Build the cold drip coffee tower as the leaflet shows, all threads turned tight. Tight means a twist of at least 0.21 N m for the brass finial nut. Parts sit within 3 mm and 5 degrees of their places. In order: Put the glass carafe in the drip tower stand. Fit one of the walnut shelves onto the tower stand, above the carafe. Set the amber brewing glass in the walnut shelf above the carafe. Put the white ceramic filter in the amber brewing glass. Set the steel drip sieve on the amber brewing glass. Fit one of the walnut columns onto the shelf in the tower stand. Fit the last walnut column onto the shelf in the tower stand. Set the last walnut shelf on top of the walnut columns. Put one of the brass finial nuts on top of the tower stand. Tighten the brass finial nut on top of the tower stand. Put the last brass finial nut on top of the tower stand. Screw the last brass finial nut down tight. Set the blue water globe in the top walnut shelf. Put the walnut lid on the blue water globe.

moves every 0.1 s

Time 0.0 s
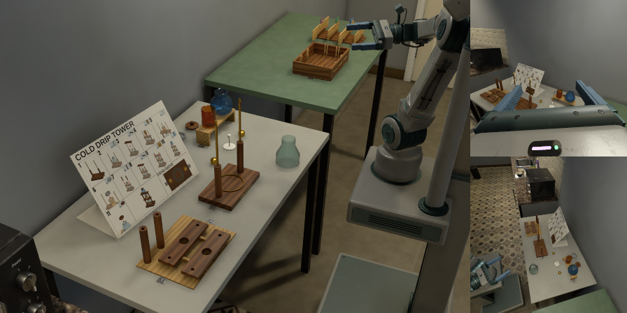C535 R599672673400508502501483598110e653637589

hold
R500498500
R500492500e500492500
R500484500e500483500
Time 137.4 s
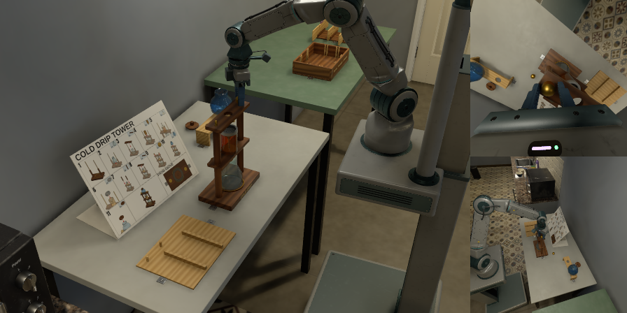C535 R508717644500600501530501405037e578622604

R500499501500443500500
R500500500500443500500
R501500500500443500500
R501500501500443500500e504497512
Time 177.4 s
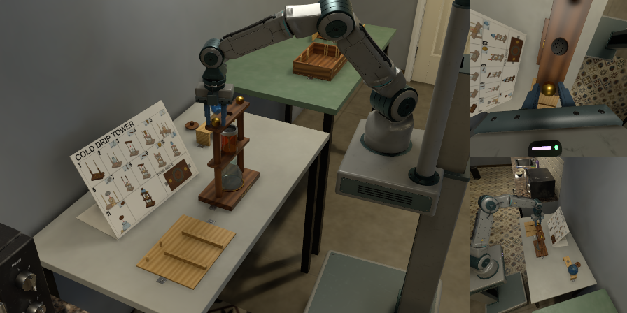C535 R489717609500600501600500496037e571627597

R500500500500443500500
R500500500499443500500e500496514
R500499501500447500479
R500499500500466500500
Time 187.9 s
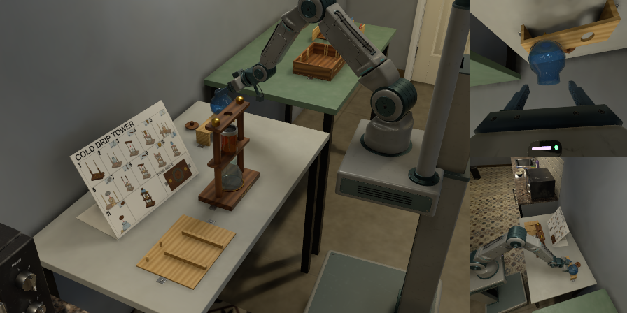C535 R493751730437560550438500421081e569642666

R485514512
R486512510
R490510508
R494507505
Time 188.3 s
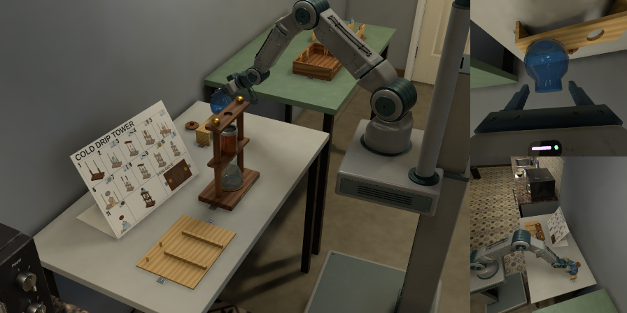C535 R488756734437560550438500421081e565649669

R497503503
hold
R499500500
hold
hold
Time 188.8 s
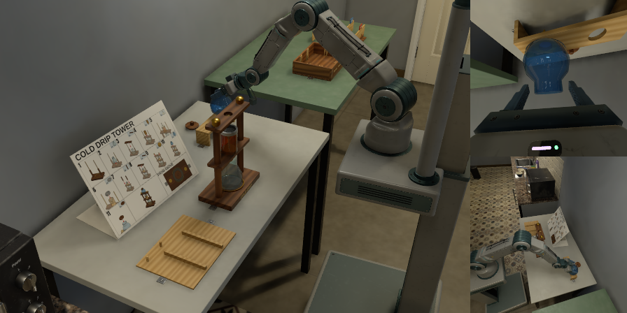C535 R487756734437560550438500421081e564651670

R500500500500500500466
hold
hold
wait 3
R500497500
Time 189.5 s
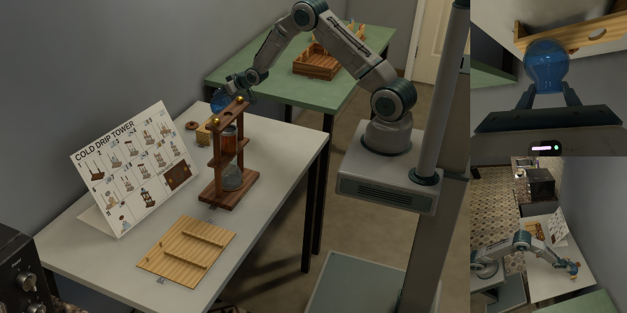C535 R487756734437560550438500421053e564651670

R500494500
R500485500
R501478500
R501468500
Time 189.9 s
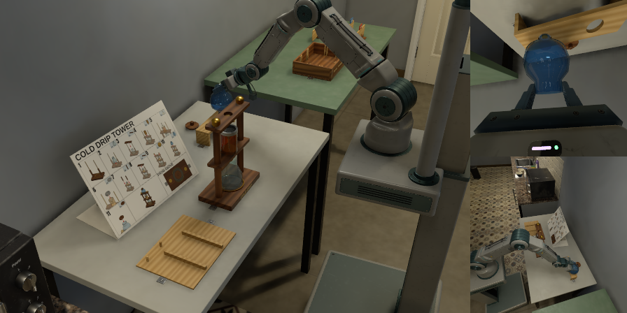C535 R487750734438560549438500421053e566647668

R500462499
R499456498500499500500
R499455495500497500500
R499454489500495500500
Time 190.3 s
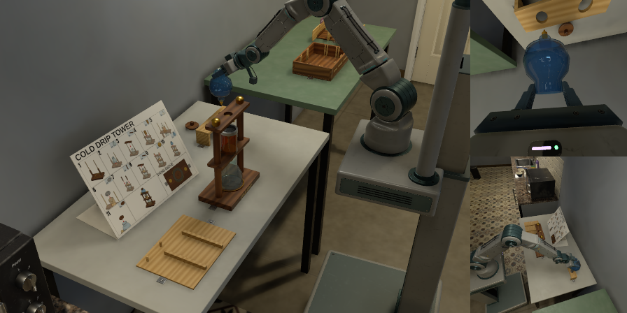C535 R487732733436561548440500420053e573637665

R498455481499493499500
R496456472499490499500
R495457465499487499500
R495457462499486498500
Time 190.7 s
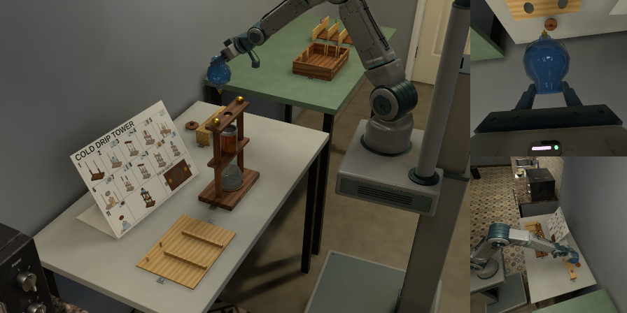C535 R485713721431563537453500412053e586627663

R495456460499486498500
R495456459499488499500
R497456460499492499500
R499456460499499499500
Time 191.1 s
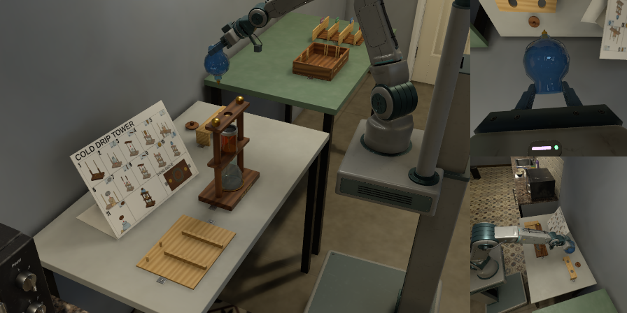C535 R484695704429565526466500406053e599620660

R501456461500506499500
R503457463500511500500
R504457465500513500500
R505457466500515500500
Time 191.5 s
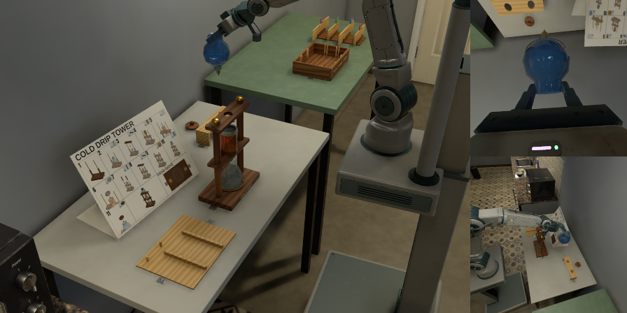C535 R485677689434566537451500413053e601612638

R506456466500516500500
R506460464500515501500
R507466463500514501500
R507480461501511501500
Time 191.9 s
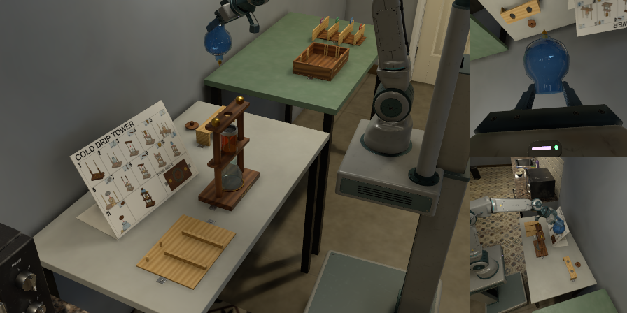C535 R487662673443565550434500425053e606609626

R508492458501508501500
R509507454501504501500
R510517452501502501500
R510525451501500501500
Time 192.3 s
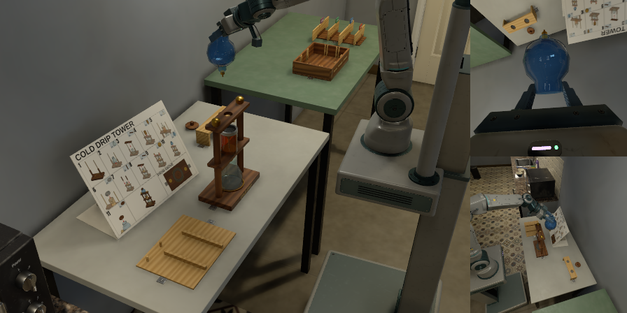C535 R491666654445563555430500429053e609608621

R510527451501500502500
R510526453
R509524456501500501500
R508521464
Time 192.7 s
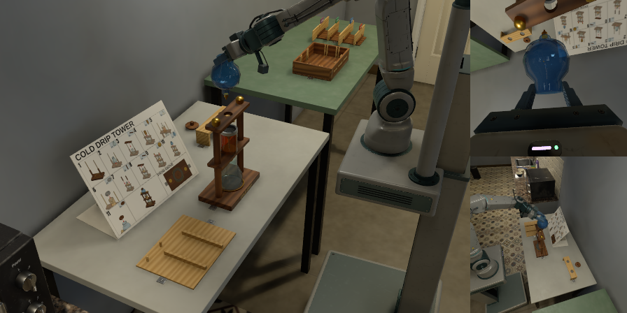C535 R495676635443561556430500428053e609608618

R506517473501500501500
R504511483
R502508491
R501505497
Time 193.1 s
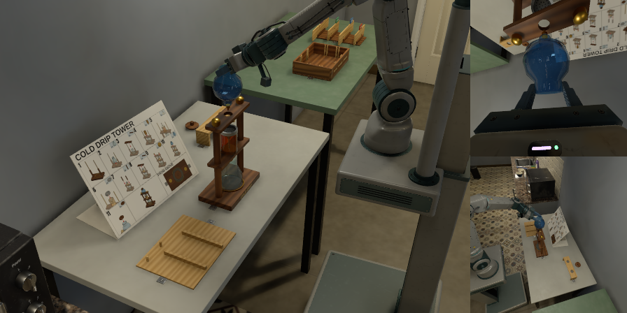C535 R496681628443560556430500428053e607609617

R500503499
R500502500
hold
hold
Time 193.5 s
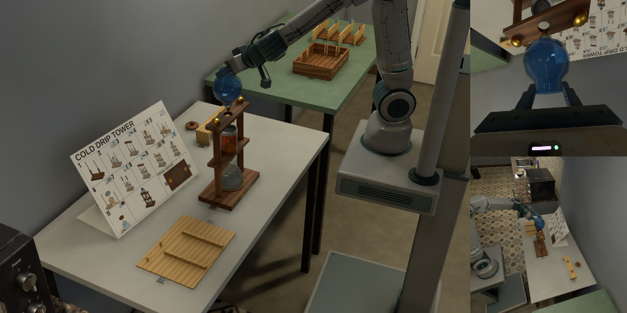C535 R496682628443560556430500428053e606609617

R501500500
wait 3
R500500500
R500502500
R500504500
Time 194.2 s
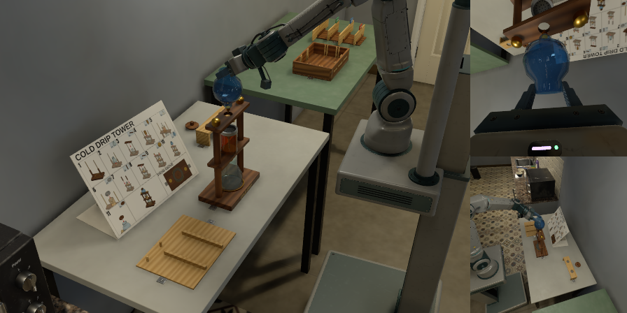C535 R496683628443560556430500428053e606609617

R501505500
R501505500
R500505500
R500505500
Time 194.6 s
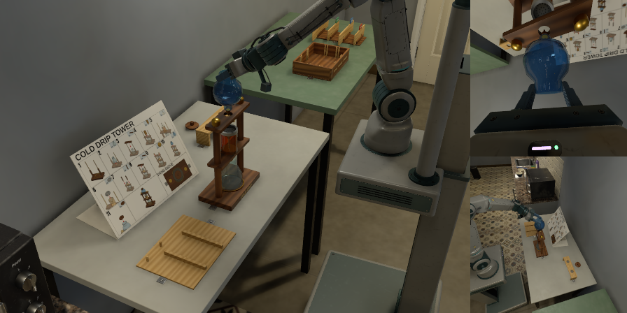C535 R496685628443560556430500428053e605609617

R500505500
R501505500
R501506500
R500506500
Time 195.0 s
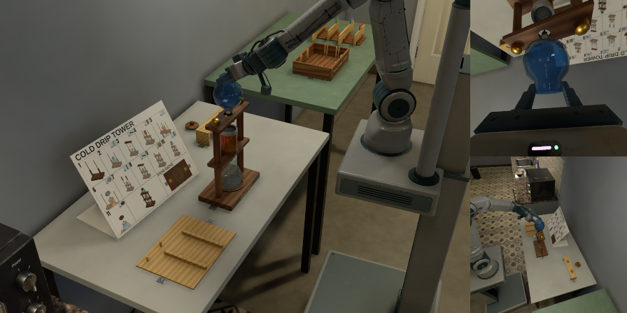C535 R496688628443560556430500428053e604609616

R500505501
R500505501
R501505500
R501505500
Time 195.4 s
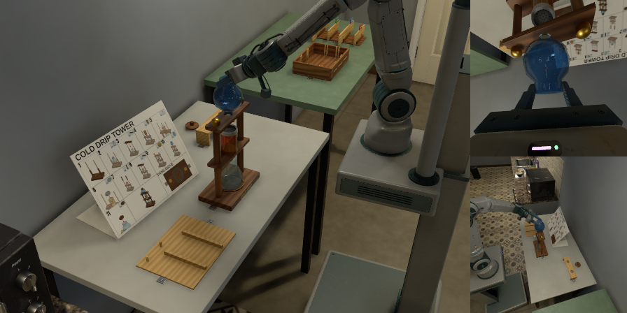C535 R496690628443560556430500428053e603610616

R500505500
R500506500
R500506500
R500505500
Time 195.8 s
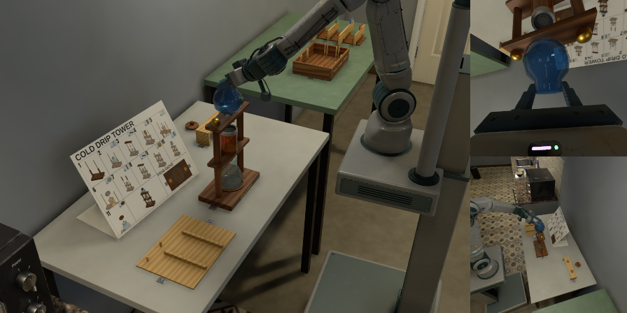C535 R496693628443560556430500428053e601610616

R500505500
R501505500
R501506500
R501505500
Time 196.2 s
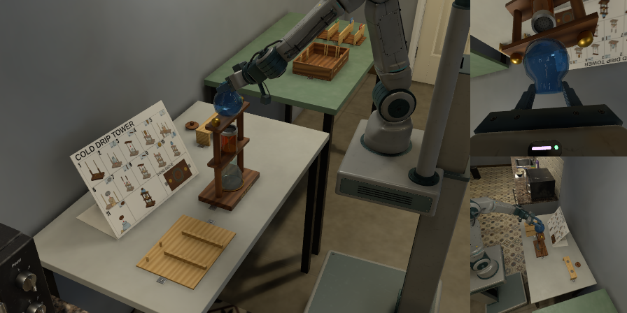C535 R496695628443560556430500428053e600610616

R500503500
hold
R500500500
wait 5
R500500501500500500517
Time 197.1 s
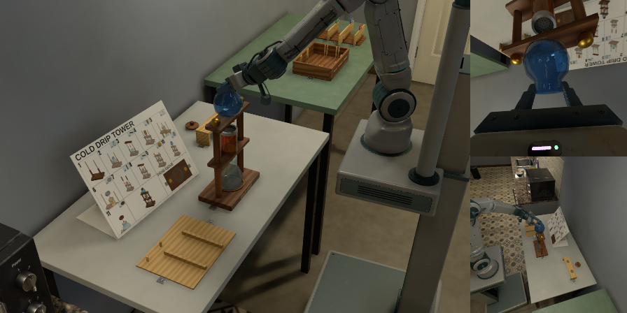C535 R496695628443560556430500428056e600610616

hold
hold
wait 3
R501498499
R503496497
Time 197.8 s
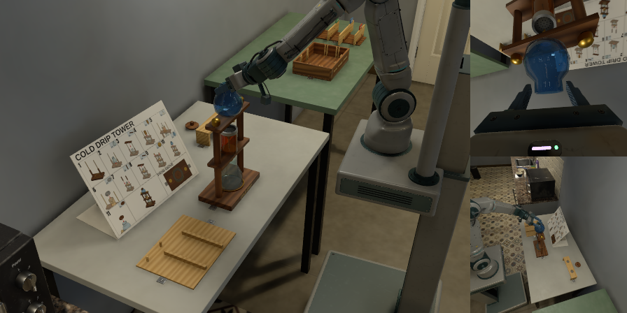C535 R496695628443560556430500428070e600610616

R507493493
R511489490
R513485490
R512483492
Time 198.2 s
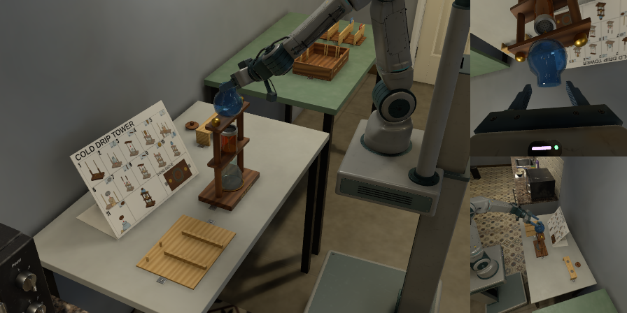C535 R501690624443560556430500428070e605609616

R505485502500502500500
R496488515500504500500
R485492531500505500500
R478496541500505500500
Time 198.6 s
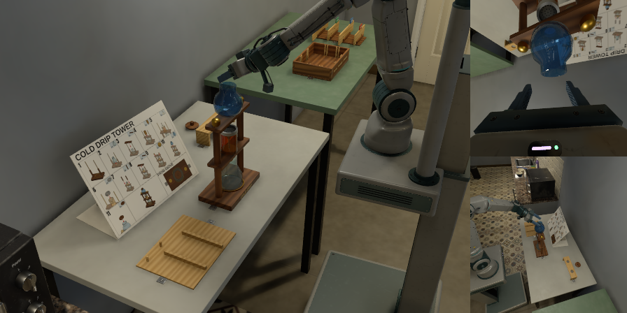C535 R498685632446560559426500432070e606609616

R474498547500505500500
R472500549500504500495
R470503550499502499500
R470507548498498498492
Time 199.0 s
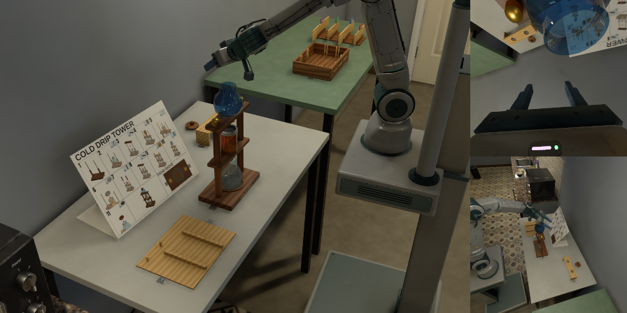C535 R486686653449561561423500436057e597611620

R469511547497494496500
R470513546496491495492
R470516544495488495500
R471519542494487495495
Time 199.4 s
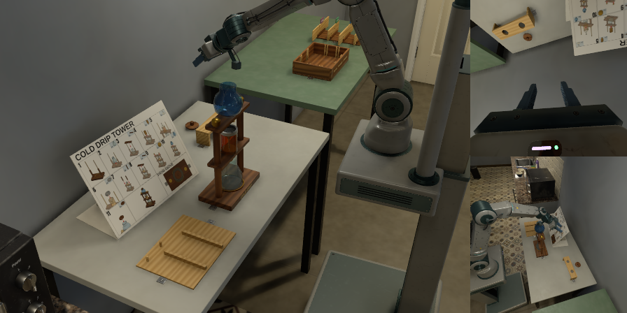C535 R474692672447569549433501426044e586616630

R475524540495489495500
R480530538496491496500
R486537534497493497500
R492542532498495498500
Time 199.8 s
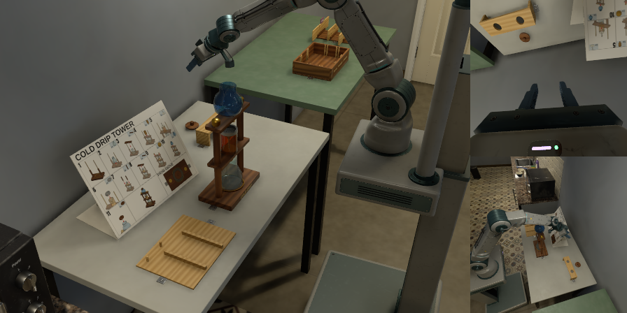C535 R466706688446574539442501418044e577624644

R496547529498497499500
R499550528499499499497e482523523
R500550528499499499497e482524521
R500550528499499499500e481526519
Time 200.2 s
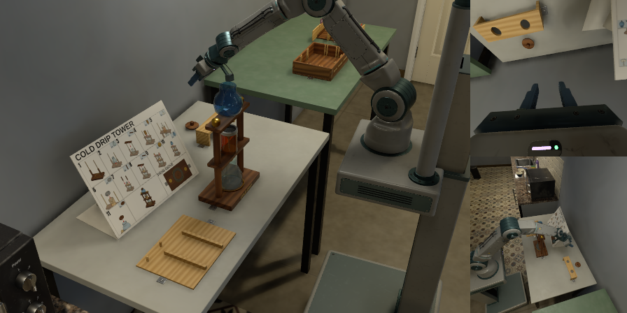C535 R466727700446576536444500417041e570634654

R499550528499499499500e481529519
R499551528e482531520
R500551529500499499500e483533520
R500551528499499499500
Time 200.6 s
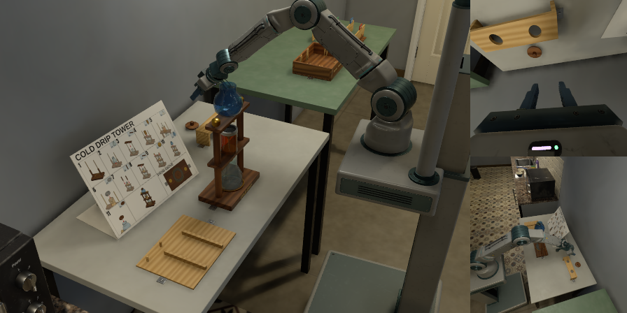C535 R466749712447578535445500416041e562647663

R500550527499499499500
R499548527500499499500
R499544525500499499500
R498538521
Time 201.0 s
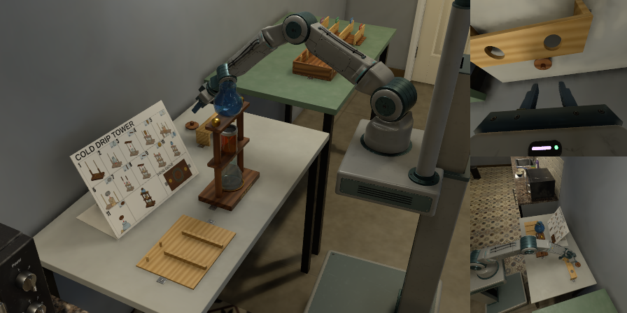C535 R465768722448579533447500415041e558664672

R498529516
R497520511500499500500
R498512506
R498506503
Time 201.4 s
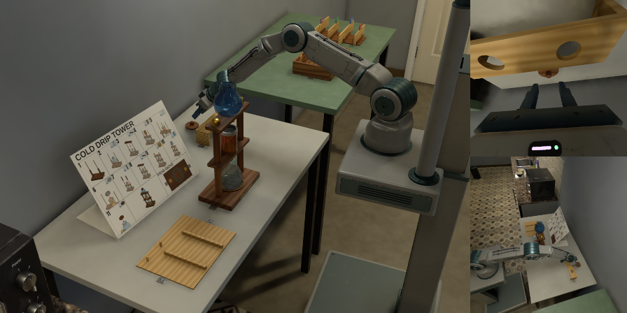C535 R465776727448579533447500415041e557674678

R498502501
R499501500
hold
hold
hold
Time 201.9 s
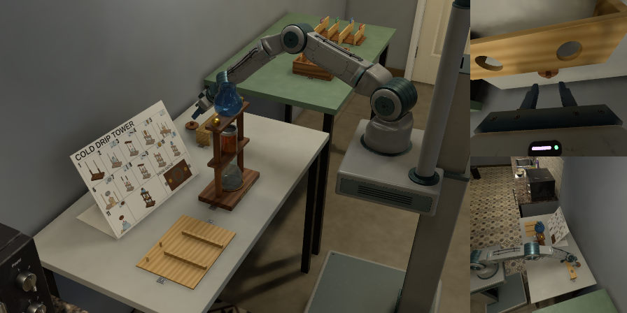C535 R464777727448579533447500415041e557675678

R499501501
R497504502
R494510504
R491514506
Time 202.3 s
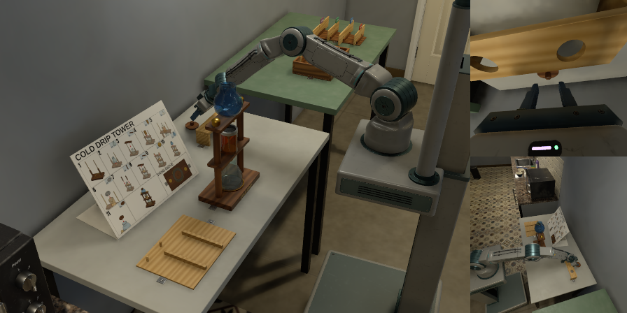C535 R462780728448579533447500415041e556678679

R489518508
R487519508
R489517507
R491513505
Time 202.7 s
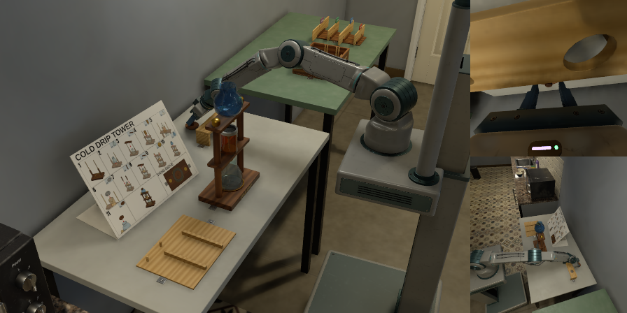C535 R458787731448579533447500415041e555691681

R494508504
R497505502
hold
hold
hold
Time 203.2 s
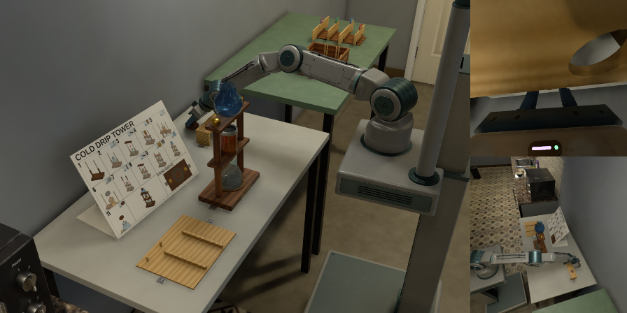C535 R457789732448579533447500415041e555696681

R500500500500500500470
hold
hold
hold
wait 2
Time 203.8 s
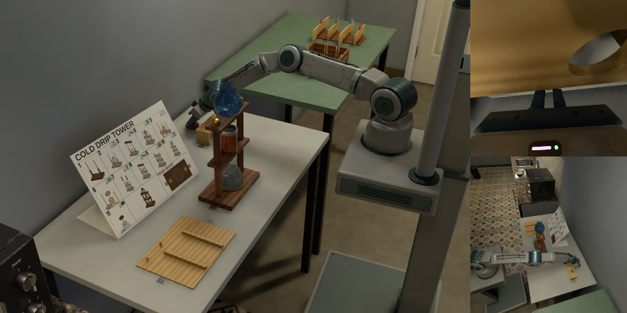C535 R456789732448579533447500415015e555696681

R500497500
R500494500
R500486499
R500478498
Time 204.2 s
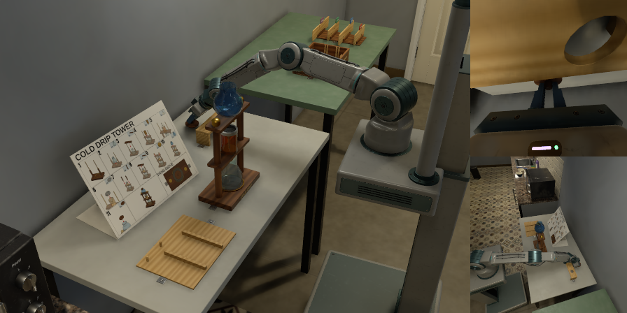C535 R456785732448579533447500415015e555693681

R500467496
R501459493499500499500e509467501
R502451490e510462500
R502448487499500499500e511460497
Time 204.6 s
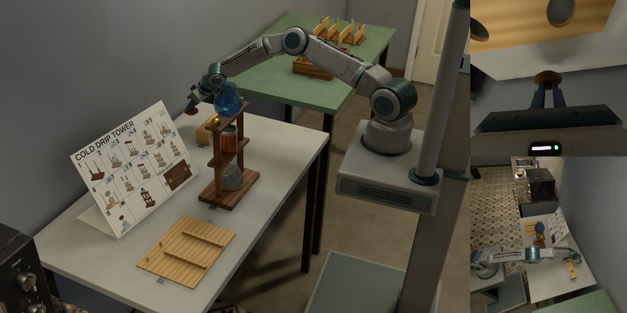C535 R457767729448579532447500415015e558680681

R502446484e511459495
R503447483499500499500e512460492
R506448481e513459489
R510451477499501499500e514458486
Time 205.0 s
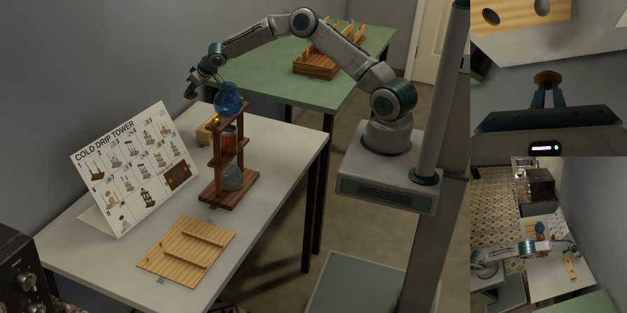C535 R458745721449580532447500415015e563662678

R515455473500502499500e516456483
R518458470500502499500e517456479
R522461467500502499500e519456475
R524463464500503500500e521457472
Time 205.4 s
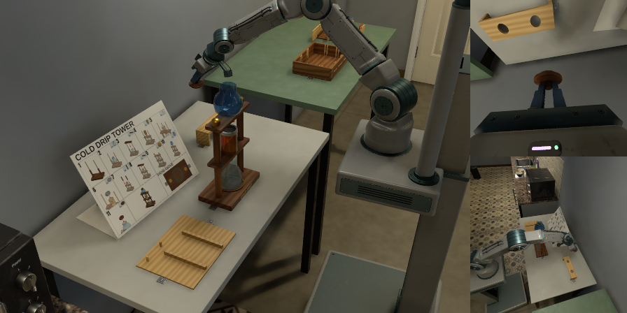C535 R466727708451580533444500417015e570643669

R524464463500503500500e522460471
R524463463499503499500
R524463464499503499500
R525463464500503500500
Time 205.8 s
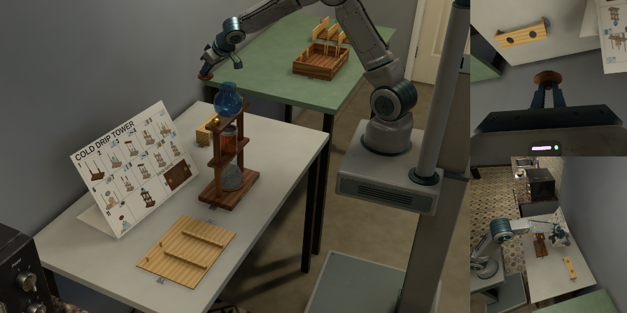C535 R475714694452581535441500419015e580627656

R524464463500503500500
R524463463500503500500
R524463464499503499500
R524463464500503499500
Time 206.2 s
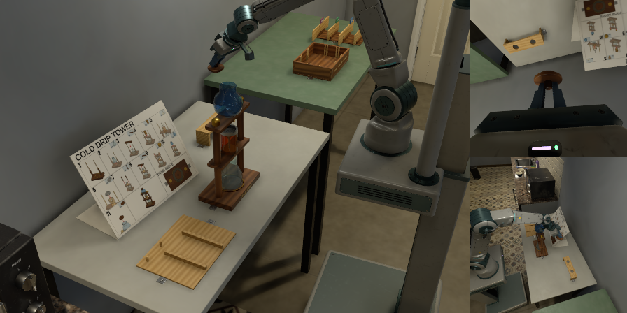C535 R487696677454581537437500422015e593616643

R523465463500503500500
R521468461500503500500
R518474458500503500500
R514481455500503500500
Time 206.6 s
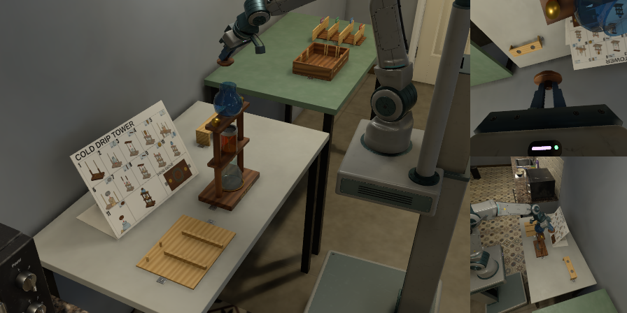C535 R495684660455580540434500425015e604610631

R509489451
R505495448501502501500
R502500449501502501500
R500503452501502501500
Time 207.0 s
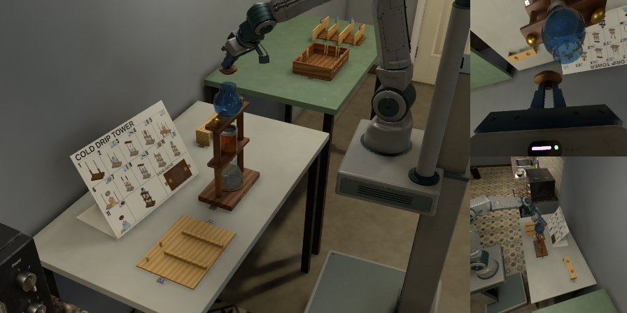C535 R497682639456579542431500427015e607609625

R499504462
R500504471500501500500
R500503483
R500503491
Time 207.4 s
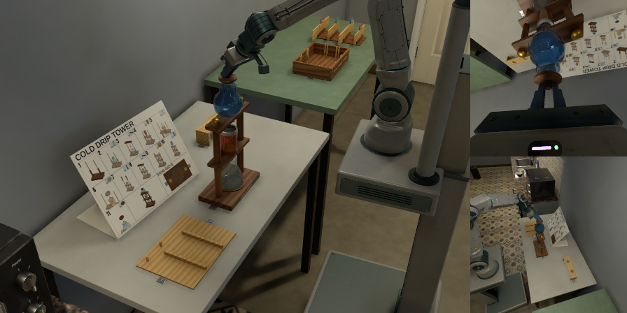C535 R496683628456579543430500428015e604609623

R500503498
R500503500
R500503500
hold
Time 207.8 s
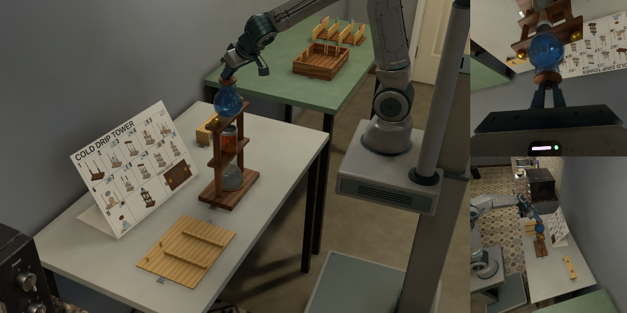C535 R496685627456579543431500428015e603609623

hold
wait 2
R500502501
R500504501
R500505501
